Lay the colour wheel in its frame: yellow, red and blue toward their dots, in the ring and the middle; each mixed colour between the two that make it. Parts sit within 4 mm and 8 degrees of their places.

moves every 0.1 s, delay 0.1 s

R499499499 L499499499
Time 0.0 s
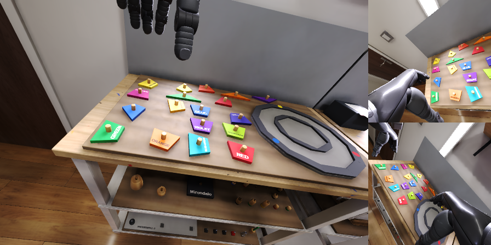C539 R583492281500600500464500593096t515488623i521606624m504606625r487607622l472604602e623500216 L498508297500600500536500407096t515512623i521394624m504394625r487393622l472396602e443494240 E477515

R500497498 L500497498
R500492496501500500500e504496502 L500492497501500500500e503498503
R501486495e507490502 L501485495e503494503
R501481495e509483501 L501479495501500500500e504489502
R500477496e509477501 L500477496e505485500
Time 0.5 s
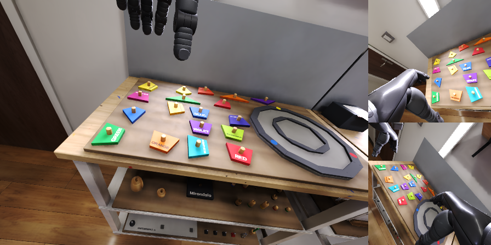C538 R582493283500600501464499593096t515488623i521606624m504606625r487607622l472604602e624501219 L497508298500600501536501407096t515512623i521394624m504394625r487393622l472396602e443496243 E477515

R500473497501500500500e507472499 L499473497e506482499
R499470498e505470499 L499470498e508480497
R499473498e505472498 L500473499501500500500e508480497
R499476499e506473498 L500476499e506480496
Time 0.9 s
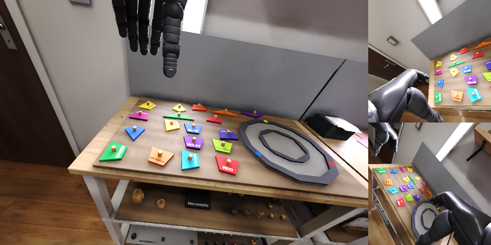C534 R578497292500600501463499593096t515488623i521606624m504606625r487607622l472604602e623504229 L493512307500600501537501407096t515512623i521394624m504394625r487393622l472396602e442503250 E477515

R500478499e506474496 L499478499e505481496
R499477499e505473496 L499477499e506480495
R499478499e505474497 L499478499500500500500e505480495
R499477499e505474497 L499478498e506480495
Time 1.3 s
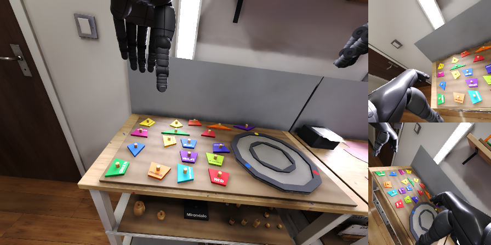C530 R574502301500600501462499592096t515488623i521606624m504606625r487607622l472604602e622507237 L489517315500600502538502408096t515512623i521394624m504394625r487393622l472396602e440509256 E477515

R499478499e505475497 L499478499e506481496
R499477499e504474497 L499477499e507481496
R499478499e504475497 L499478499e506481496
R499476499e503474497 L499478499e507480495
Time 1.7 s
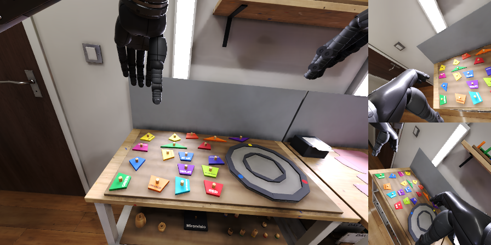C527 R571507309500600501461499592096t515488623i521606624m504606625r487607622l472604602e620509245 L485521323499600501539501408096t515512623i521394624m504394625r487393622l472396602e439514262 E477515

R499477499e503475497 L499479500e506481495
R499479500e503476498 L499479500500500500500e506481496
R499479500e503476498 L499479500e507482496
R499478500e502476498 L499479499e507482497
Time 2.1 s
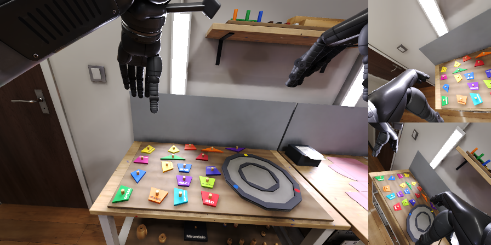C524 R568510317500600501461499592096t515488623i521606624m504606625r487607622l472604602e618511251 L482525330499600501539501408096t515512623i521394624m504394625r487393622l472396602e438518267 E477515

R498479500500500500500e502477499 L498480499e506483497
R498480500e503477499 L498481499e506483497
R498479500e503477499 L498480500e507482497
R499478500e502476499 L499479500e508482497
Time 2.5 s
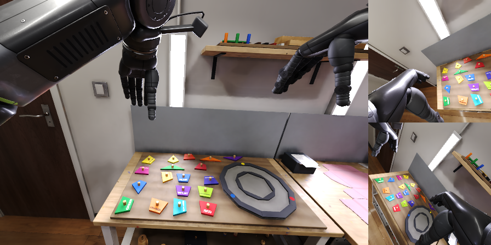C521 R565512323500600501461499592096t515488623i521606624m504606625r487607622l472604602e616511256 L479528336499600501539501408096t515512623i521394624m504394625r487393622l472396602e437522271 E477515

R499478501499500500500e501477500 L499479501499500500500e508483498
R499479501e501477501 L499479501e508484499
R498481501e503478501 L498481501e507485500
R498484501e505481500 L498485500e503488501
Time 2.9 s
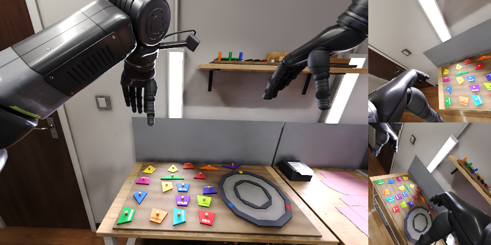C519 R562514329500600500461500592096t515488623i521606624m504606625r487607622l472604602e614512261 L477530341499600500539500408096t515512623i521394624m504394625r487393622l472396602e438526275 E477515

R498489500e504488502 L498491500e503494502
R498495500e502495503 L498496500500500499500e504500503
hold
hold
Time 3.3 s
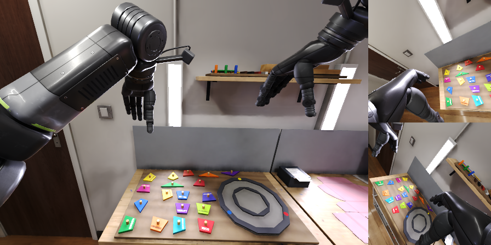C518 R561518332500600500460500592096t515488623i521606624m504606625r487607622l472604602e614515265 L475533344500600500539500408096t515512623i521394624m504394625r487393622l472396602e437531279 E477515

hold
hold
hold
R499498499 B500500499
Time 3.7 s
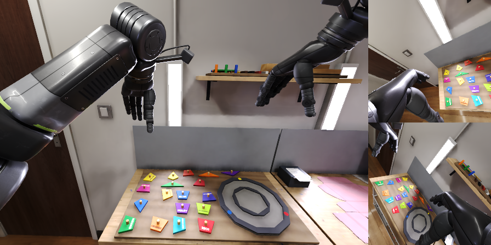C518 R561517332500600500460500592096t515488623i521606624m504606625r487607622l472604602e614515264 L475533344500600500539500408096t515512623i521394624m504394625r487393622l472396602e437531278 E477515

B501498495
L499499500 B502496488
B503494480
B504492472
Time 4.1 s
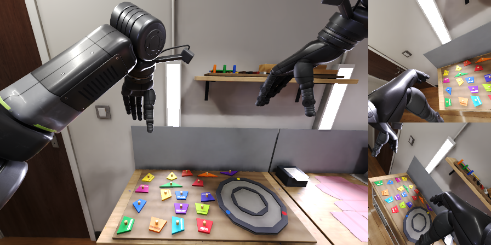C518 R561517332500600500460500592096t515488623i521606624m504606625r487607622l472604602e615515264 L475533344500600500539500408096t515512623i521394624m504394625r487393622l472396602e439531280 E477515

B506489465
B507487459
B508485452
B508483446
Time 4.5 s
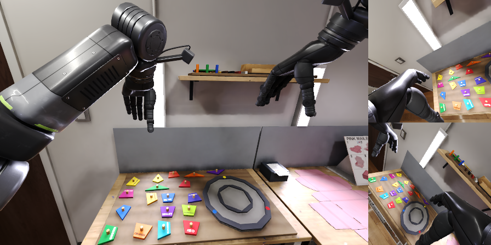C518 R561517332500600500461500592096t515488623i521606624m504606625r487607622l472604602e615515263 L475533344500600500539500408096t515512623i521394624m504394625r487393622l472396602e440531281 E477515

B509482441
B510480436
B510478430
B511477426
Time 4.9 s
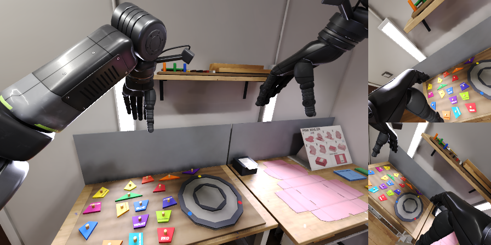C518 R561517332500600500461500592096t515488623i521606624m504606625r487607622l472604602e616515262 L475533344500600500539500408096t515512623i521394624m504394625r487393622l472396602e440531281 E477515

B511476422
B512475419
B512474418
B513473415
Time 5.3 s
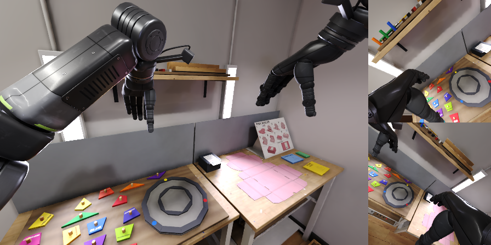C518 R561517332500600500461500592096t515488623i521606624m504606625r487607622l472604602e616515262 L475533344500600500539500408096t515512623i521394624m504394625r487393622l472396602e441531282 E477515

B513473414
B512473413
B512473414
B512473415
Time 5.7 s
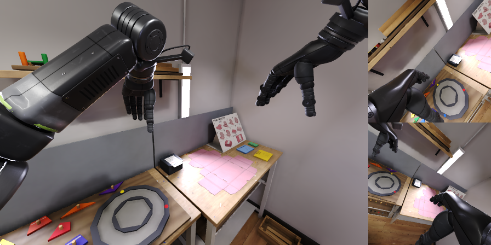C518 R561517332500600500461500592096t515488623i521606624m504606625r487607622l472604602e616515261 L475533344500600500539500408096t515512623i521394624m504394625r487393622l472396602e441531281 E477515

B513473416
B512474419
B512475421
B511477424
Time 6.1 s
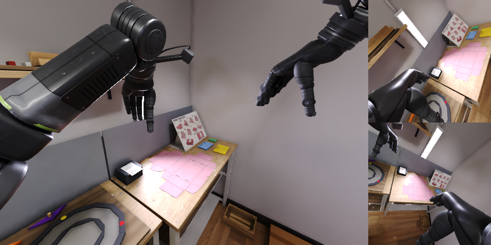C518 R561517332500600500461500592096t515488623i521606624m504606625r487607622l472604602e616515262 L475533344500600500539500408096t515512623i521394624m504394625r487393622l472396602e440531281 E477515

B511478428
B510479432
B509480438
B508482443
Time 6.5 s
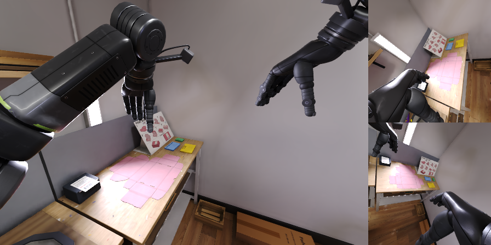C518 R561517332500600500461500592096t515488623i521606624m504606625r487607622l472604602e615515262 L475533344500600500539500408096t515512623i521394624m504394625r487393622l472396602e439531280 E477515

B508484449
B507487456
B506489462
B505490468
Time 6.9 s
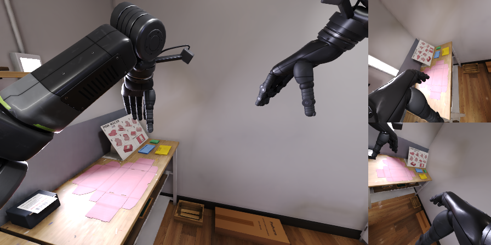C518 R561517332499600500461500592096t515488623i521606624m504606625r487607622l472604602e614515263 L475533344500600500539500408096t515512623i521394624m504394625r487393622l472396602e438531279 E477515

B504492476
B503495483
B502497491
hold
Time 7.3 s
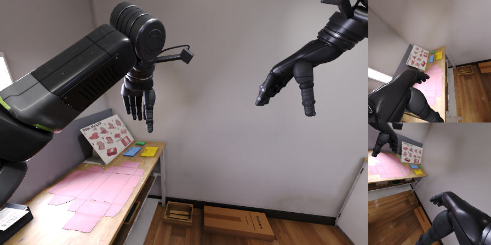C518 R561517332500600500460500592096t515488623i521606624m504606625r487607622l472604602e613515264 L475533344500600500539500408096t515512623i521394624m504394625r487393622l472396602e437531278 E477515

hold
hold
hold
hold
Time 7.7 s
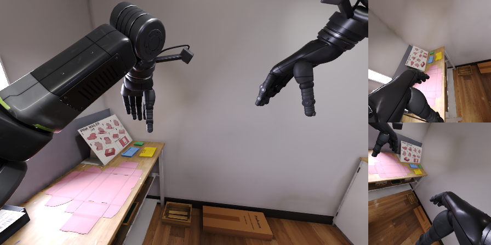C518 R561517332500600500460500592096t515488623i521606624m504606625r487607622l472604602e614515264 L475533344500600500539500408096t515512623i521394624m504394625r487393622l472396602e437531278 E477515

E501500
E511502
E532506
E561512
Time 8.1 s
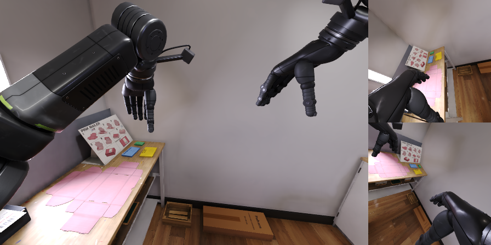C518 R563517331500600500462500593096t515488623i521606624m504606625r487607622l472604602e614515262 L478533345500600500538500407096t515512623i521394624m504394625r487393622l472396602e438531280 E478515

E591518
E619524
E642528
E658532
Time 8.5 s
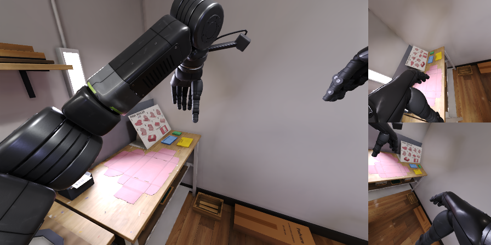C523 R598515300500600500500500600096t515488623i521606624m504606625r487607622l472604602e620513217 L524531345500600500500500400096t515512623i521394624m504394625r487393622l472396602e463529300 E500520

E667533
E670534
E665533
E653531
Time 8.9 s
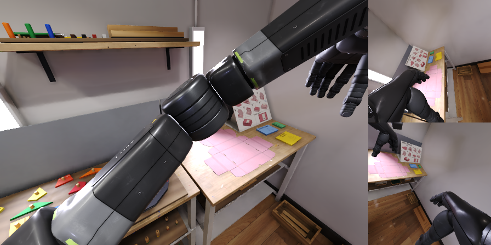C530 R623512220500600500565500576096t515488623i521606624m504606625r487607622l472604602e585510143 L596528302500600500435500424096t515512623i521394624m504394625r487393622l472396602e520526307 E540528

E634527
E609522
E578515
E546509
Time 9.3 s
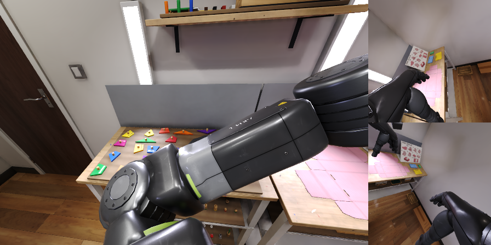C535 R601510157500600500595500530096t515488623i521606624m504606625r487607622l472604602e528508111 L622526241500600500405500470096t515512623i521394624m504394625r487393622l472396602e560524285 E573534

hold
hold
hold
hold
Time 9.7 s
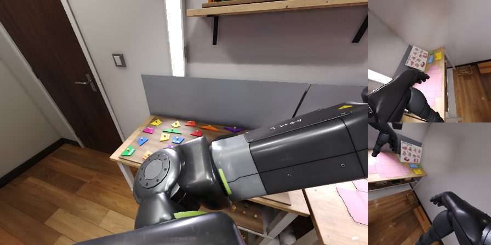C536 R592510146500600500598500519096t515488623i521606624m504606625r487607622l472604602e515508109 L623526227500600500402500481096t515512623i521394624m504394625r487393622l472396602e567524278 E579536

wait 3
Lr500502500
Li501500500m501500500r500520501l501508504
Li502500500r501552487l503537506
Li502500500m502500500r502562457l507561486
Lr502541447l506553460
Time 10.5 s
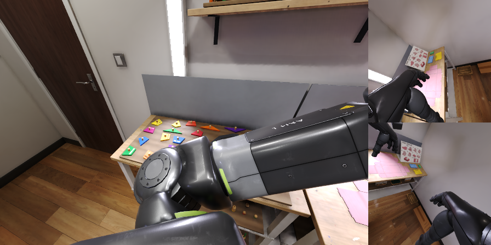C536 R592510146500600500598500519096t515488623i521606624m504606625r487607622l472604602e515508109 L623526227500600500402500481096t515512623i522395624m505394625r488433616l474421609e567524278 E579536

Ll504526456
Lr501501488l500503474
Lr500500498l500500492
L499500503t500498501i501506501m500503500r500500497l501499495
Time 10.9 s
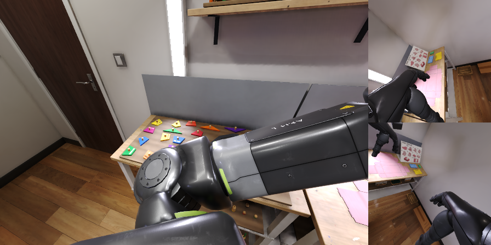C536 R592510146500600500598500519096t515488623i521606624m504606625r487607622l472604602e515507109 L623525227500600500402500481096t515512623i523394624m506394625r490460570l478461564e567524278 E579536

L494503511t500492501i501511501m500508500e501502514
L488508522t500489501i500514501m500512500e502503530
L480514535t500488501i500512500m500512500l500500499e499504549
L475519545t500488500i500511500m500512500e493502562
